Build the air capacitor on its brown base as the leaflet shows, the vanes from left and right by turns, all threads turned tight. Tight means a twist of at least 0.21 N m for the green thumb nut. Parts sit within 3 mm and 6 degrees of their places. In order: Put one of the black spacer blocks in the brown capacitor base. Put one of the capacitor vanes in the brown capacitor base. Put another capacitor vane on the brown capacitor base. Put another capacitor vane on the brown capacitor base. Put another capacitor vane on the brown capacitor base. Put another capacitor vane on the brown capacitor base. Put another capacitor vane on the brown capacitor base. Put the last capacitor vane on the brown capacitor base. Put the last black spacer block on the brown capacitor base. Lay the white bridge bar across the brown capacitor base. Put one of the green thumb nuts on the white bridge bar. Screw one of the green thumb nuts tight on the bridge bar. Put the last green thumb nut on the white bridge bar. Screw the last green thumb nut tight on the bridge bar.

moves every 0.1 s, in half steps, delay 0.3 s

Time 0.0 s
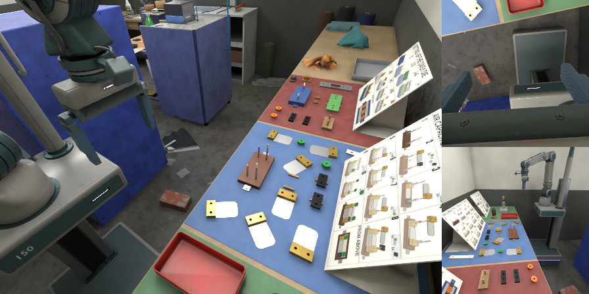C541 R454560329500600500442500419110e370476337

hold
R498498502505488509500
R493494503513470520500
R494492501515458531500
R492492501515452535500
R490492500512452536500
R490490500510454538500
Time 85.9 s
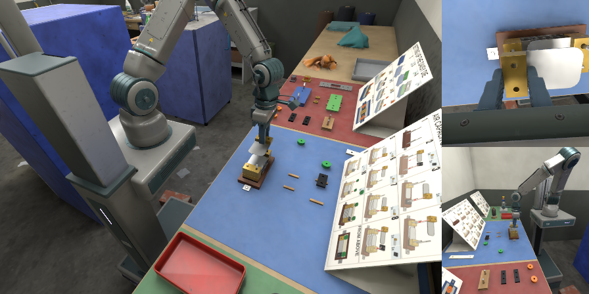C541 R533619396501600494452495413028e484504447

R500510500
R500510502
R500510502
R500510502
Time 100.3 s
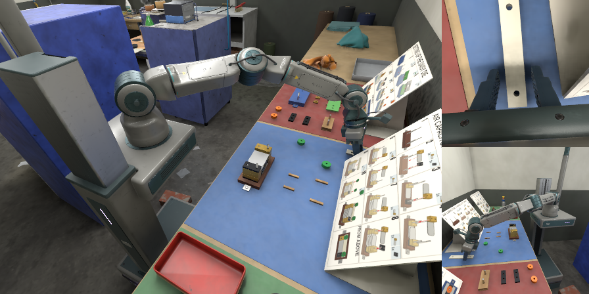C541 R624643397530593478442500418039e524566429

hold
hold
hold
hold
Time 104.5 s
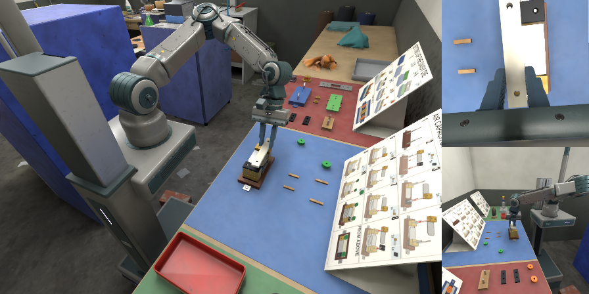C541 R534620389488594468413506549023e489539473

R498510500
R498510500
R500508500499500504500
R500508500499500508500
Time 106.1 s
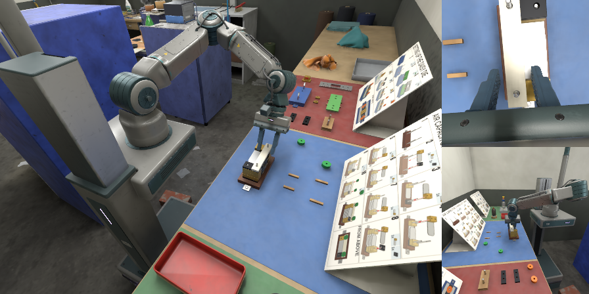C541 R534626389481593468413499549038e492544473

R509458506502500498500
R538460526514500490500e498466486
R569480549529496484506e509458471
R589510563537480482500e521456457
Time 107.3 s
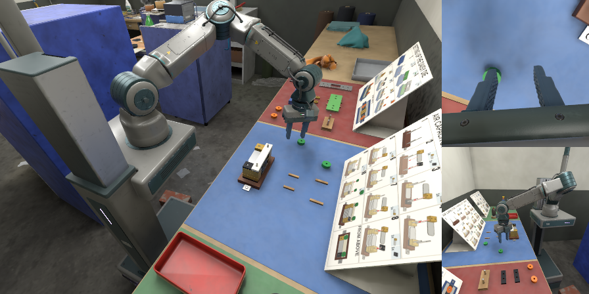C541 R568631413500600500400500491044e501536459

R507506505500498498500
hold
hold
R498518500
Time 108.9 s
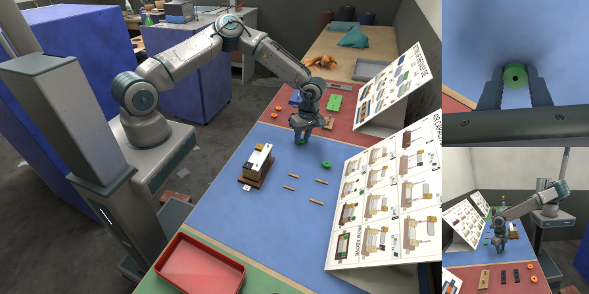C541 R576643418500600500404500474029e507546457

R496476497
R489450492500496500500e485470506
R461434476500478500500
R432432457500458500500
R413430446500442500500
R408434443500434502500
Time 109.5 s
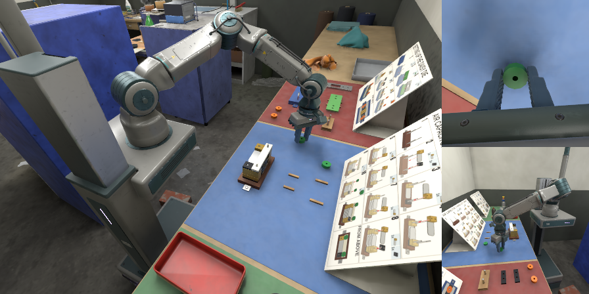C541 R575638418500600500404500473029e506543457

R404440442498432502500e453412474
R406446443498436502500e452418470
R415464448500450502500e460434469
R430484457500468502500e474454472
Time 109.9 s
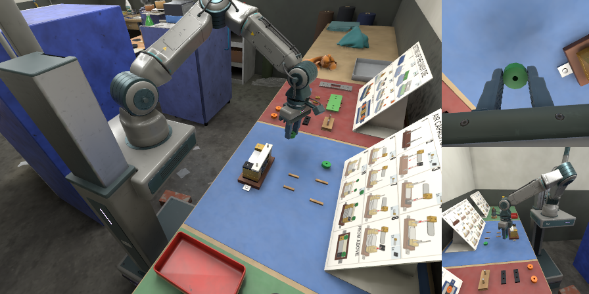C541 R559624408501600501421501438029e497523454

R450502468
R469508479498496502500
R483506489
R494502497500500500500
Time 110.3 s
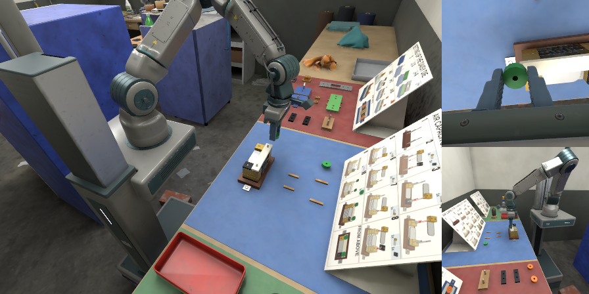C541 R541616397501600501449501414029e489509448

R500500500
hold
hold
hold
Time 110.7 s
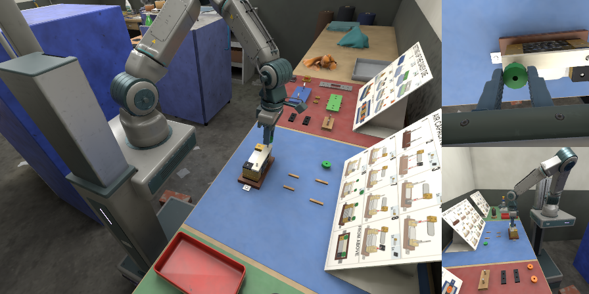C541 R536617394500600500451500413029e488507447

R500502500
R500508500
R500512500
R500512500
R500510500
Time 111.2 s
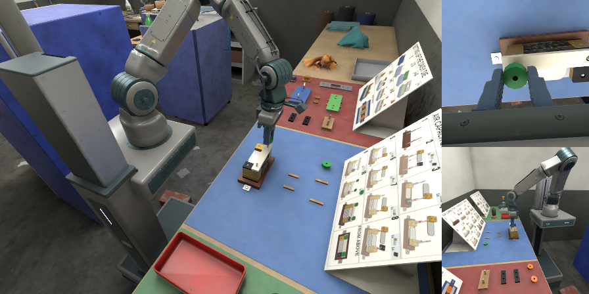C541 R537618394500600500450500413029e488507447

R500510500
R500512500
R500512500
R500510500
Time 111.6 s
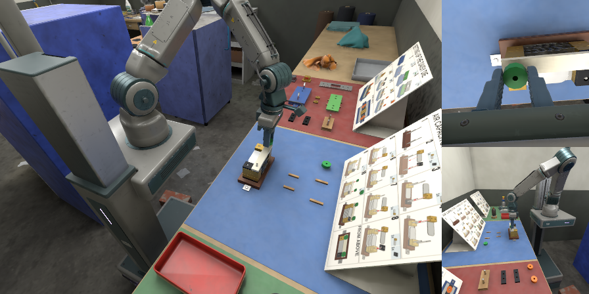C541 R537620394500600500450500413029e490508446

R500506500
hold
R500500500
hold
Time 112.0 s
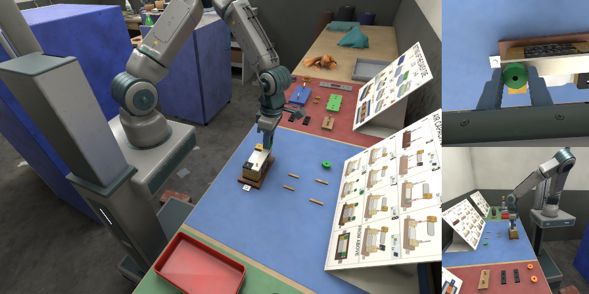C541 R537622394500600500450500413029e491509446

hold
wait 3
R500500500500506500500
R500500500500544500500
R500500500500584500500
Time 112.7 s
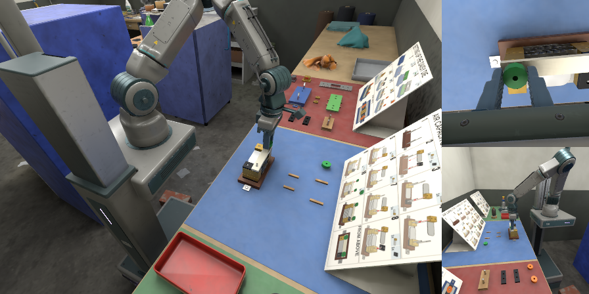C541 R537622394500600500450500413029e491509446

R500500500500604500500e506536537
R500500500500606500500
R500500500500608500500
R500500500500608498500e507538533
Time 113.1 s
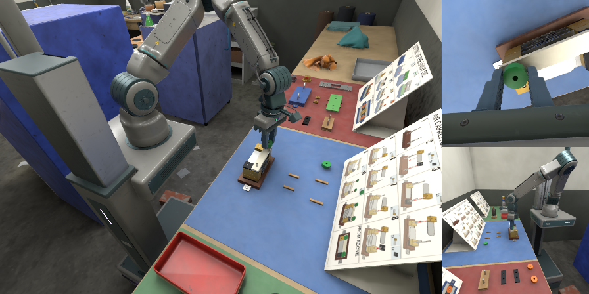C541 R537622394500600500420500440029e491512449

R500500500500608498500
R500500500500606500500
R498500500500606498500e502534525
R498500500500608498500
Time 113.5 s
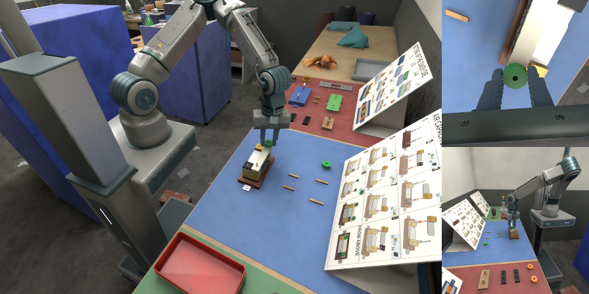C541 R537622394500600500401500515029e493520456

R498500500500608500500e504538523
R498500502500608500500
R498500502500608500500e503534519
R498500502502604500500
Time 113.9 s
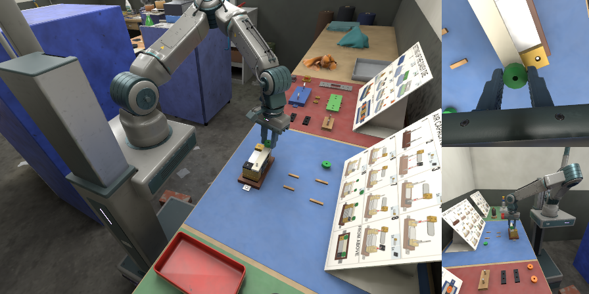C541 R537622394500600500442500581029e494527461

R498500502500586500500e504526511
R498500502500566500500
R497500504500544500500
R497500504500526500510
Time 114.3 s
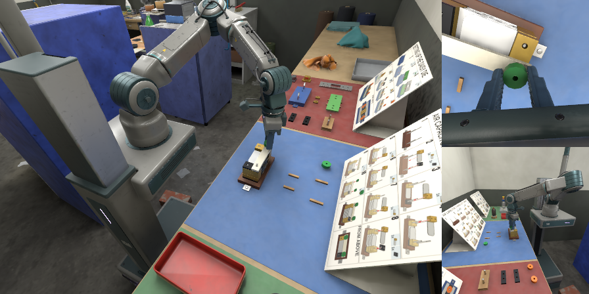C541 R537622394500600500515500599029e495534465

R497500504502512500500
hold
R500500500500500500500
R500500498498492500500
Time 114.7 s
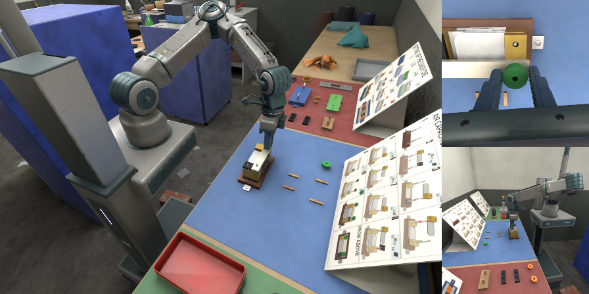C541 R537622394500600500543500590039e495537467

R498500500498450500500e498494498
R498500500500404500500
R500500500500384500500e497468483
R500500498500380500500
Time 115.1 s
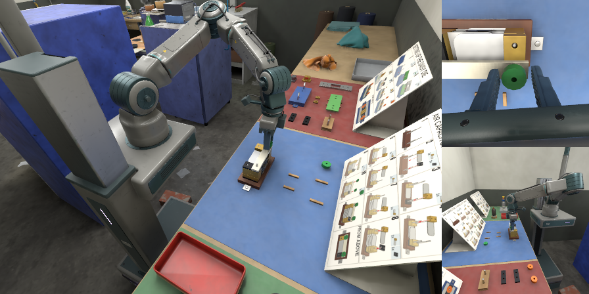C541 R537622394500600499537501593039e495536467

R500500500500378500500e497466481
R500498500500378500500
R500500500498380500500
R500500500498380500500e494464475
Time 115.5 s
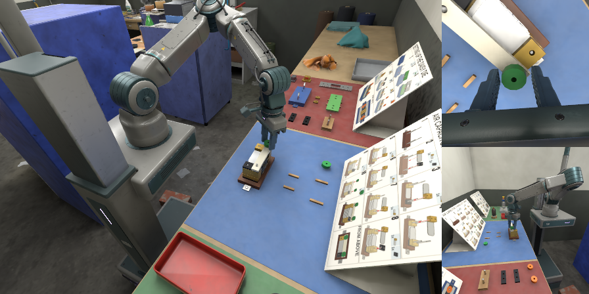C541 R537622394500600500455500589039e494530464

R500500500498380500500
R500500500500378502500
R500498498500378502500e495462465
R500498498500380500500
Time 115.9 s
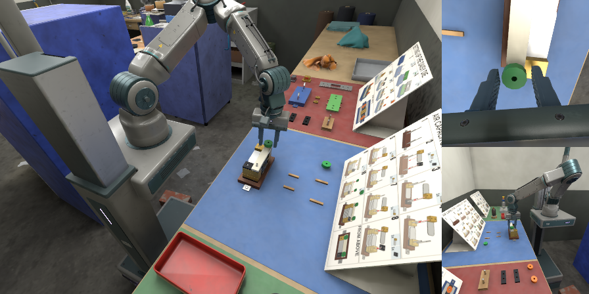C541 R537623394500600500402501521039e493522459

R500500500498380500500
R500500500498380500500e494464463
R500500500500380500500
R500500500500380502500
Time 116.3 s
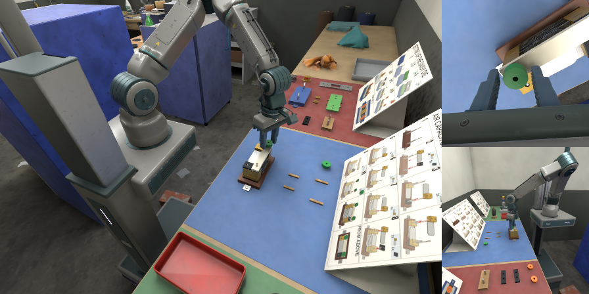C541 R537622394500600500422500437039e492514451

R498500500500378500500e493470456
R500500500500378500500
R500500500498380500500
R500498498498380500500
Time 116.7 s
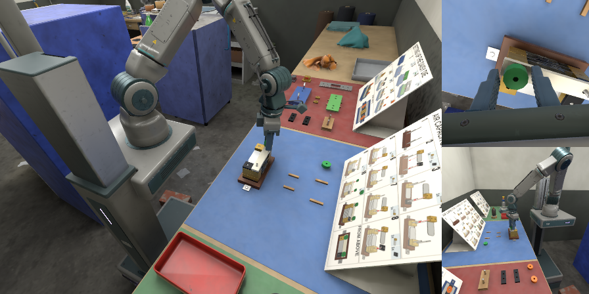C541 R537622394500600500501500400039e491506441

R498500500500380500500e493476454
R500500502500384500500
R500500500498402500500
R500498498498424500500
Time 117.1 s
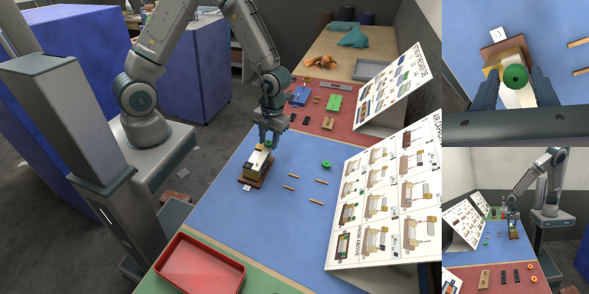C541 R537622394500600500578500438039e489500431

R500500500500450502500
R500500500500472500475
R500500500500488500500
hold
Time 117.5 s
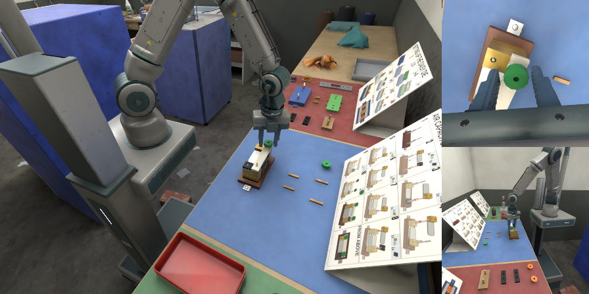C541 R537622394500600500600500500039e488496423

hold
hold
hold
R498500500500546500500e502508523
R498500502500592500500
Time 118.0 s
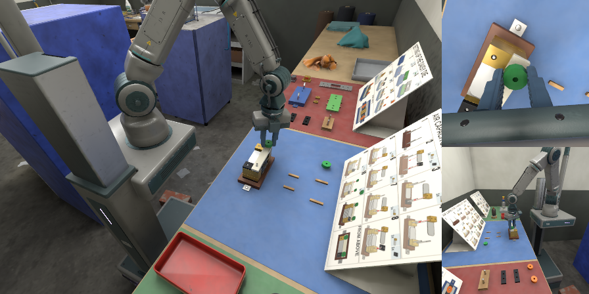C541 R537622394500600500600500508027e488496422

R498500502500612500500
R498500502502614500500e507520546
R498500502502614500500
R498500502500614500500
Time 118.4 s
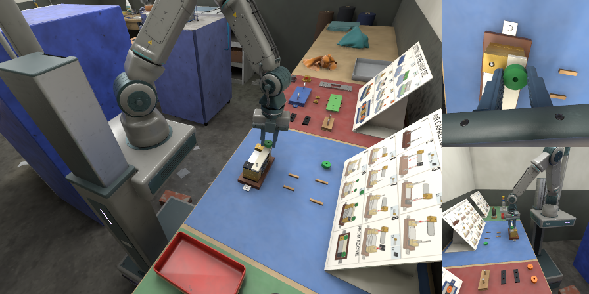C541 R537622394500600500594500466027e488497426

R498500502500614500500e507526546
R500500502502612498500
R500500502500612498500e507532548
R500500502500612500500
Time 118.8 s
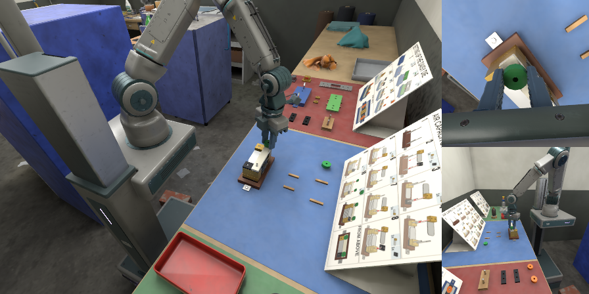C541 R537623394500600500538500407027e489502435

R500500502502612500500
R500500502502612498500e506536541
R500500502500612498500
R500500502500612498500
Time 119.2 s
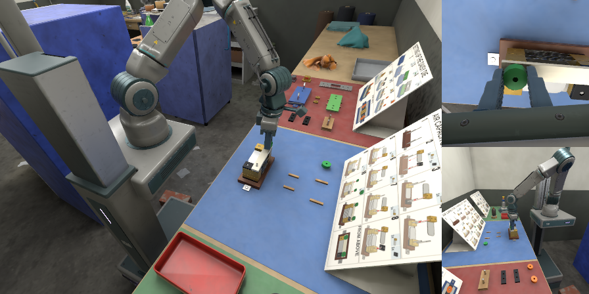C541 R537623394500600500458500409027e491508445

R500500502502614498500e505536533
R500500502500614498500
R500500502500612498500e505538531
R500500502500612498500
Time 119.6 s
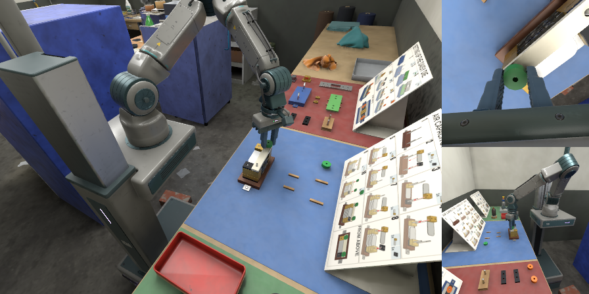C541 R537623394500600500404500470027e492516453

R500500502500612498500e504536525
R500500502500612498500
R500500502500612498500e502536523
R500500502500610498500
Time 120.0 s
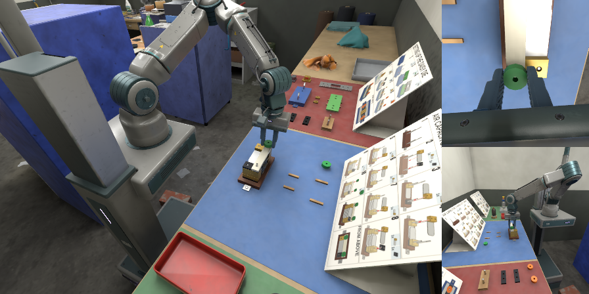C541 R537623394499600500414500551027e494524460

R500498502500592498500
R500498502500570498500e500520512
R500498502500546498500
R500498502500526498512
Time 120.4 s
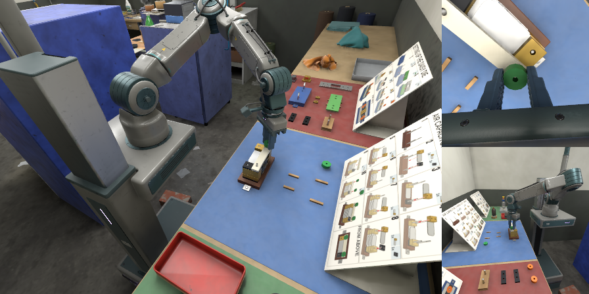C541 R537623394499600500477500597027e495532464

R500498502500512498500
hold
R500500500500500500500
R500500500500492500500
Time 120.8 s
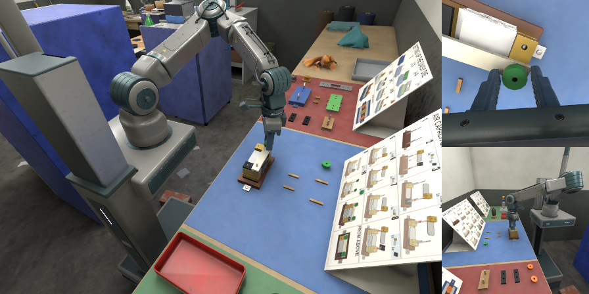C541 R537623394500600500507500600039e495535466

R500500500500450500500
R498500498500406500500e498476488
R498500498500384500500
R500500500498380500500
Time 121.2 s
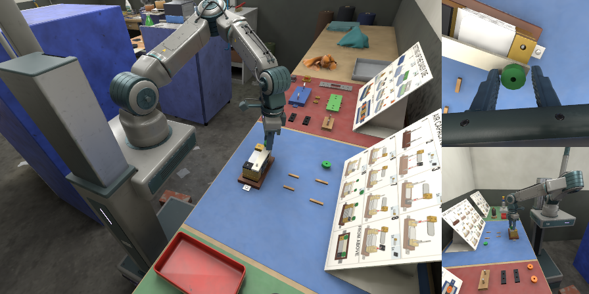C541 R537623394500600500501500600039e494534466

R500500500498378500500e495464479
R500500500498378502500
R500500500500380502500
R500498500500380500500e495462469
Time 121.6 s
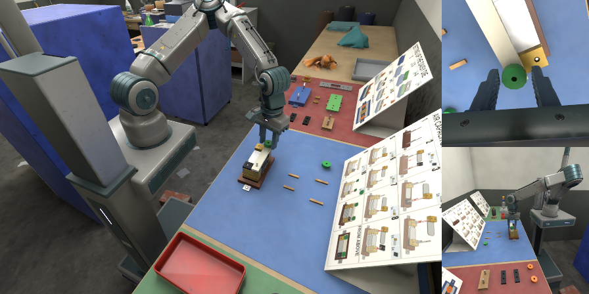C541 R537623394501600500426501567039e494528462

R500498498500380500500
R500500500498378500500
R500500500500378500500e494462463
R498500500500380502500
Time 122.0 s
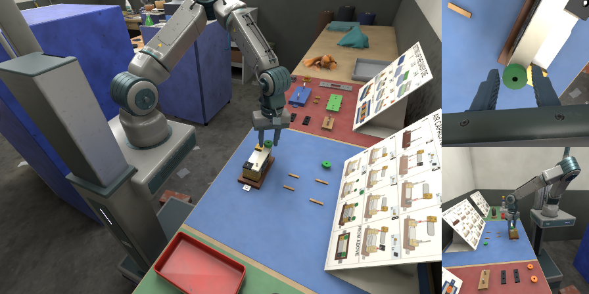C541 R537623394500600500401500485039e493520456

R500500500498380502500
R500500500500380500500e492464458
R500500500500380500500
R500500500500378500500
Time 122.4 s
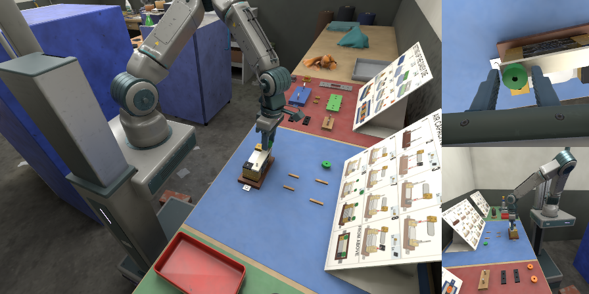C541 R537623394500600500450500413039e491512448

R500498500500378500500e493470454
R498498498498380500500
R500500500498380500500
R500500500500380500500
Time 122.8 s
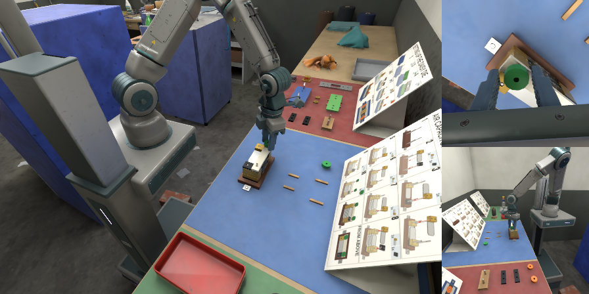C541 R537623394500600501537501407039e490504438

R500500498500380500500e497480455
R500500500500384500500
R500500502498402500500
R500500500500424500500
